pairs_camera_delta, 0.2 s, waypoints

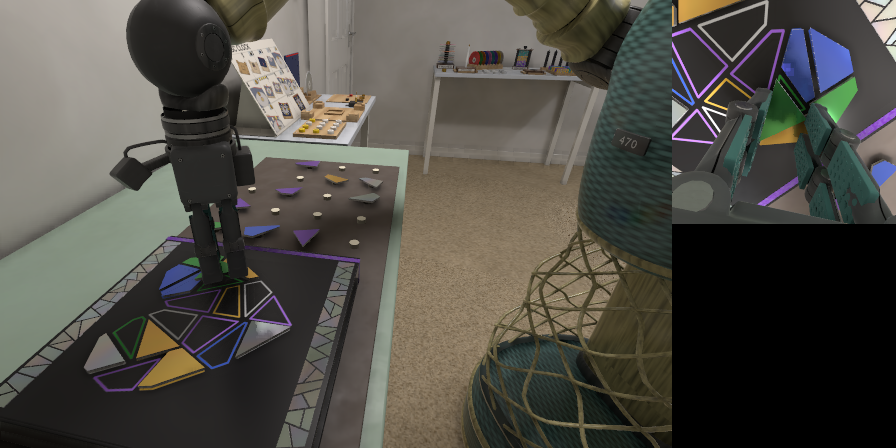R -139 39 439, 0 87 50, -32 -47 82, 33. Camera 1110, 0 -87 -50

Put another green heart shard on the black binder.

position x=-3 y=+7 z=+6 rotation rx=-0.2 ry=-0.4 rz=+0.0 grip=-3
